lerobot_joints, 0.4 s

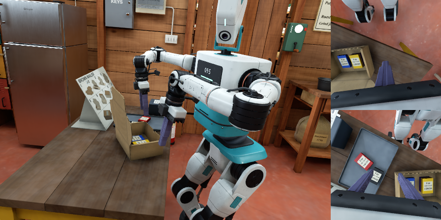R joints 96 62 -95 122 -81 91 -114, 348 -253 115, -12 1 -99, 9 100 0, 86. L joints 90 43 -87 127 84 -86 90, 381 121 121, 15 -9 -98, -10 99 -11, 0. Torso joints 319. Base. Camera 681 860 541, -36 -87 -34, -93 35 8
{"right_j1.pos": 95.9, "right_j2.pos": 62.2, "right_j3.pos": -95.2, "right_j4.pos": 122.4, "right_j5.pos": -81.4, "right_j6.pos": 91.3, "right_j7.pos": -114.5, "right_grip.pos": 67, "left_j1.pos": 89.8, "left_j2.pos": 43.5, "left_j3.pos": -87.3, "left_j4.pos": 127.0, "left_j5.pos": 83.6, "left_j6.pos": -86.0, "left_j7.pos": 90.0, "left_grip.pos": 0, "t1.pos": 319.0, "forward.pos": 0.0, "left.pos": 0.0, "turn_left.pos": 0.0}

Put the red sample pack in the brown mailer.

{"right_j1.pos": 93.2, "right_j2.pos": 80.4, "right_j3.pos": -96.4, "right_j4.pos": 129.9, "right_j5.pos": -90.1, "right_j6.pos": 87.6, "right_j7.pos": -100.4, "right_grip.pos": 67, "left_j1.pos": 89.9, "left_j2.pos": 43.4, "left_j3.pos": -87.3, "left_j4.pos": 127.0, "left_j5.pos": 83.6, "left_j6.pos": -86.1, "left_j7.pos": 90.1, "left_grip.pos": 0, "t1.pos": 319.0, "forward.pos": 0.0, "left.pos": 0.0, "turn_left.pos": 0.0}
